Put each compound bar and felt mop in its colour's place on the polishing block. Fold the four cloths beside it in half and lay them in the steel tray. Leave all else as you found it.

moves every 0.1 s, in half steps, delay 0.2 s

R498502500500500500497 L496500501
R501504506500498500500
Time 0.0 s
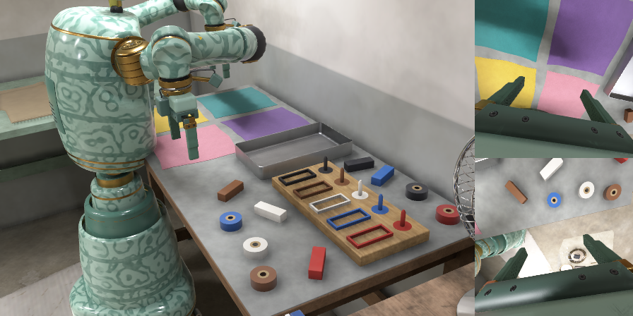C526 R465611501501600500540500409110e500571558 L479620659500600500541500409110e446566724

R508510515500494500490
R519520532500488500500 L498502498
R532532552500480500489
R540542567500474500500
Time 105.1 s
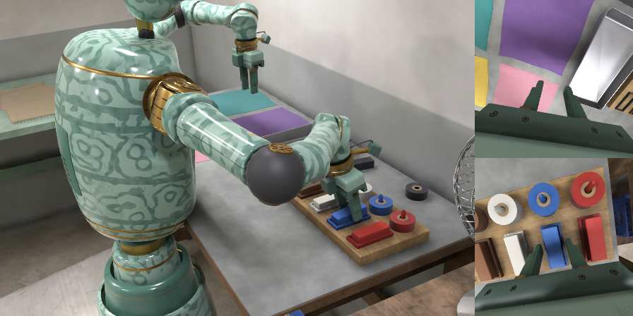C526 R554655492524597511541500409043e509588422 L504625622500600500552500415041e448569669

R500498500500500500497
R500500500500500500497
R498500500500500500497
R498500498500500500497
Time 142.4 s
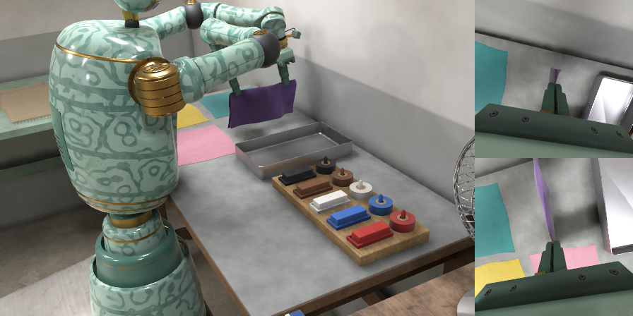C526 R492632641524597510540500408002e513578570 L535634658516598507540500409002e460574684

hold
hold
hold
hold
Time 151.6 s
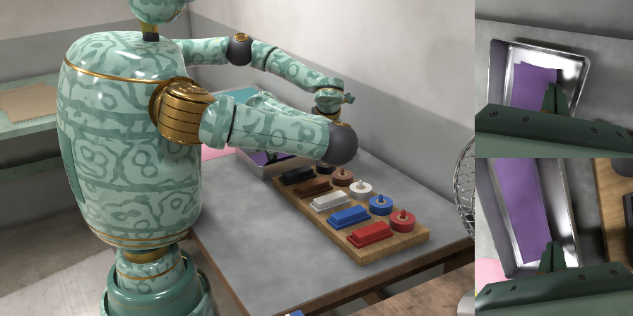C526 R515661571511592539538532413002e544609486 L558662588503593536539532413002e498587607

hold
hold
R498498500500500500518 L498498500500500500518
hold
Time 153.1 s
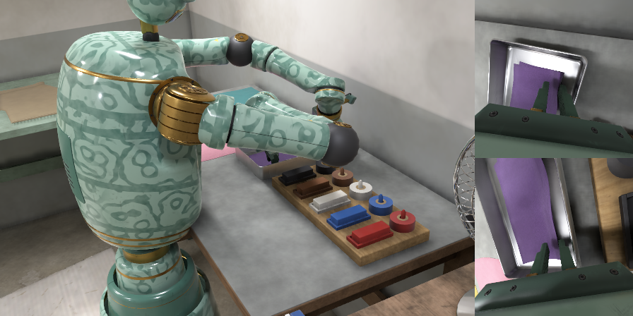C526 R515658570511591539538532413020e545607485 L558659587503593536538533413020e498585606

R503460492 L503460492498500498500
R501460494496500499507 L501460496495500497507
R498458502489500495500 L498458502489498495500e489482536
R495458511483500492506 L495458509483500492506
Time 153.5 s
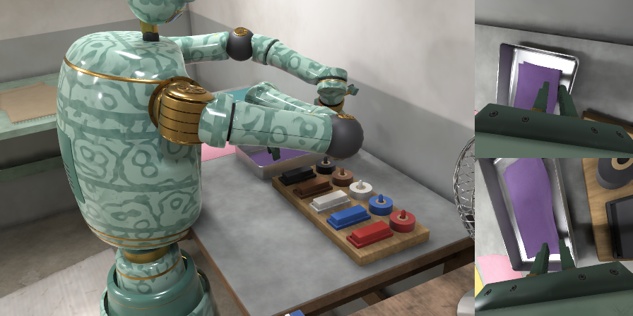C526 R516651568511592539538532413021e547601484 L559653585504593535538531413021e498580606

R492460517478500489500 L492460517479500491500
R491464520476500489500 L490464518479500491500
R492474513483500492500 L492474513483500492500
R495484509489500495500 L495484507489500495500
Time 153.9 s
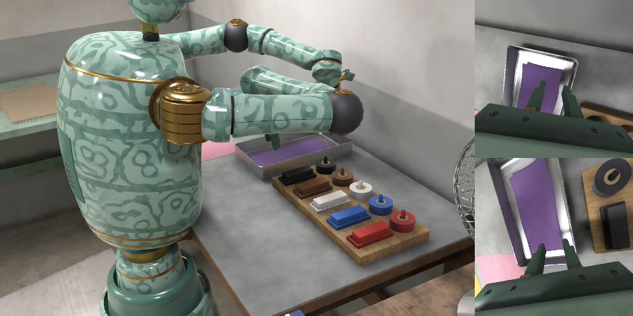C526 R515642571518595525540516410034e547587497 L558643588510597522540516410033e494577618

R498492502 L498492502493500497500
L498496500
hold
hold
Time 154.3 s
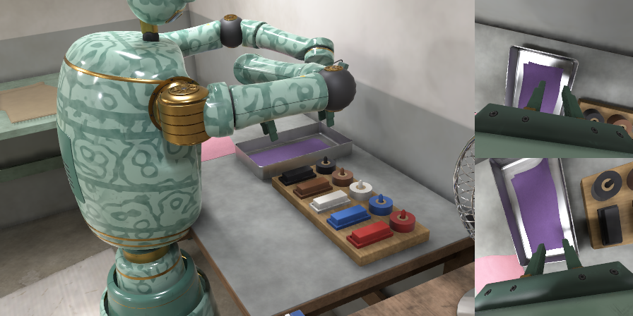C526 R514640572520596520540511409034e546583501 L557641589512598516540510409033e492577623

E501500
E512497
E534493
E562486
E592480
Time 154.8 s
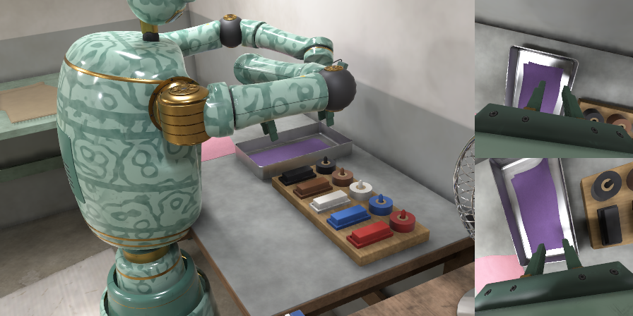C526 R514640572520596520540511409034e546584501 L557641589512598516540510409033e492577623

E620473
E643468
E660465
E671463
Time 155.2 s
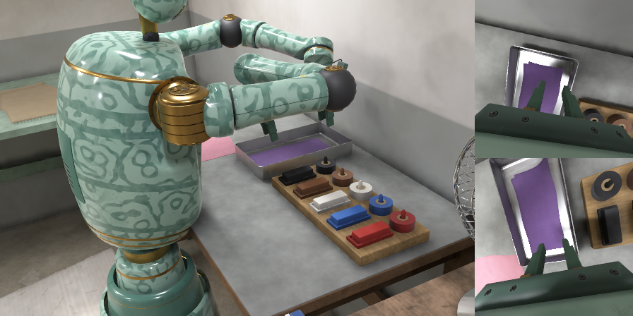C526 R514640572520596520540511409034e546584501 L557641589512598516540510409033e492577623

E675462
E671462
E661464
E644468
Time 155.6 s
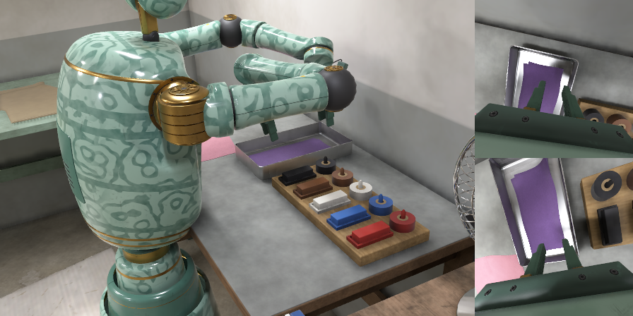C526 R514640572520596520540511409034e546584501 L557641589512598516540510409033e492577623

E621473
E594479
E562486
hold
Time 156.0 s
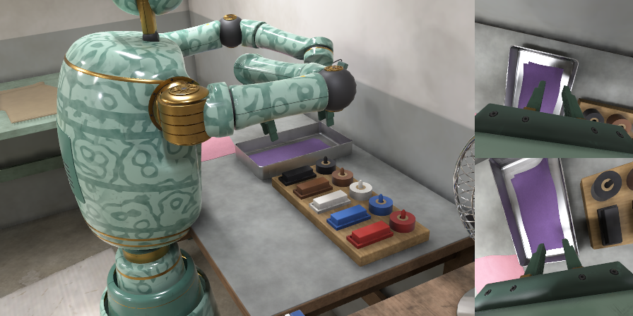C526 R514640572520596520540511409034e546584501 L557641589512598516540510409033e492577623

hold
hold
hold
hold
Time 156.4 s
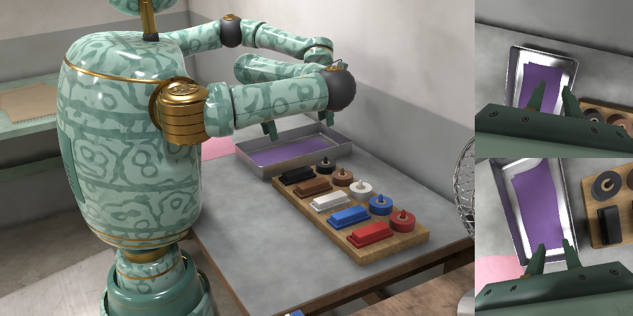C526 R514640572520596520540511409034e546584501 L557641589512598516540510409033e492577623

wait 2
E494502
E475508
E445517
E412528
E381537
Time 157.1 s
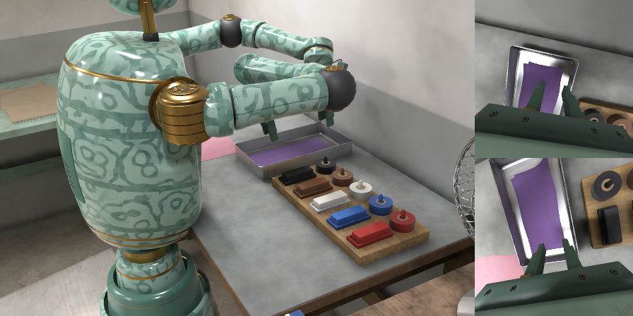C526 R514640572520596520540511409034e546584501 L557641589512598516540510409033e492577623

E358545
E343549
E339550
E345548
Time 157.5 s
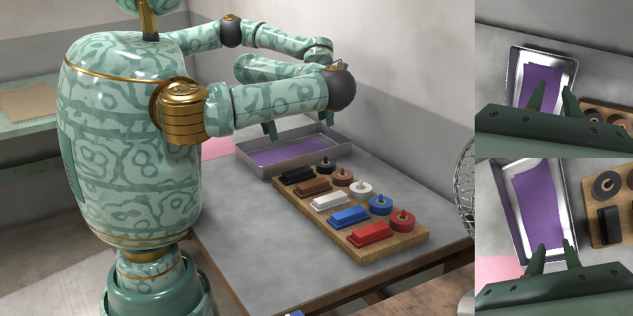C526 R514640572520596520540511409034e546584501 L557641589512598516540510409033e492577623

E361544
E386536
E418526
hold
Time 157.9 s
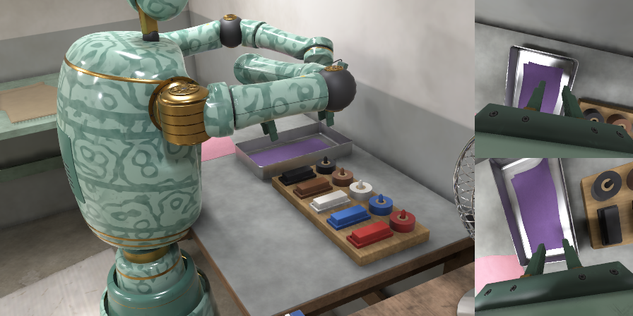C526 R514640572520596520540511409034e546584501 L557641589512598516540510409033e492577623

hold
hold
hold
hold
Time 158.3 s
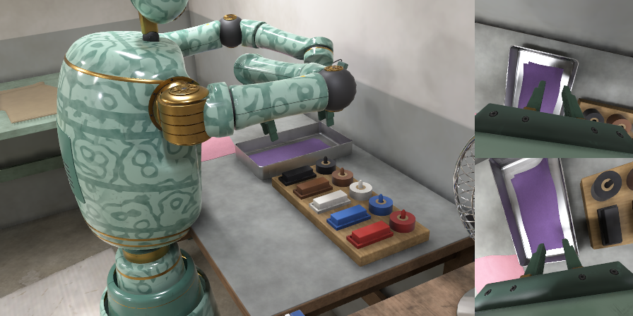C526 R514640572520596520540511409034e546584501 L557641589512598516540510409033e492577623

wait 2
B500501500
B500505500
B500513500
B500522500
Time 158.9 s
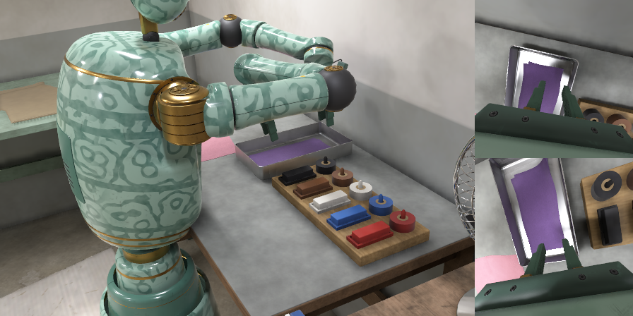C526 R514640572520596520540511409034e545584502 L557641589512598516540510409033e492577624

B500531500
B500538500
B500545500
B500551499
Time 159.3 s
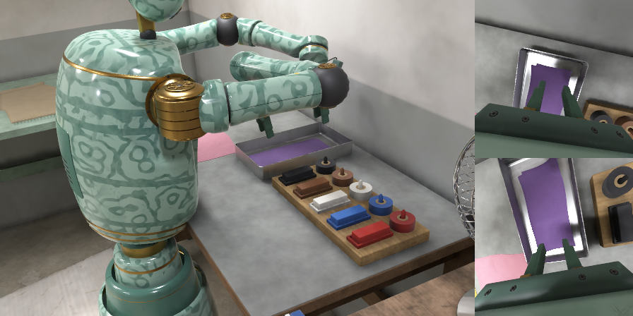C526 R509640583520596520540511409034e541584513 L552641600512598516540510409033e487577635

B500556499
B500561500
B500564500
B500567500
